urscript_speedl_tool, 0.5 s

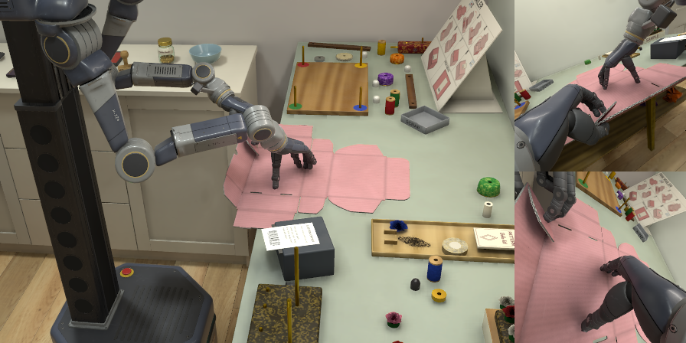R 40 964 1491, 6 100 -2, 62 -2 79, 96, tips 15 -12 123, 21 103 125, 3 108 125, -13 107 121, -28 105 102. L -64 940 1631, 15 86 -49, -90 33 30, 17, tips 16 -32 123, 23 -63 125, 6 -65 124, -10 -41 62, -21 -40 56. Base. Camera 978, -2 54 84, 100 4 0

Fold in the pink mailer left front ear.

speedl(in_tool([0.000, 0.000, 0.000, 0.00, 0.00, 0.00]), a=5) # right
rq_move(0) # right
set_thumb([0.000, 0.000, 0.000]) # right
set_index([0.000, 0.000, 0.000]) # right
set_middle([0.000, 0.000, 0.000]) # right
set_ring([0.000, 0.000, 0.000]) # right
set_little([0.000, 0.000, 0.000]) # right
speedl(in_tool([0.012, -0.020, -0.034, 0.00, 0.00, 0.00]), a=5) # left
rq_move(206) # left
set_thumb([0.000, 0.008, 0.002]) # left
set_index([0.000, -0.006, 0.001]) # left
set_middle([0.000, -0.006, 0.001]) # left
set_ring([0.000, -0.001, 0.000]) # left
set_little([-0.002, -0.001, 0.000]) # left
set_base([0.000, 0.000, 0.000])
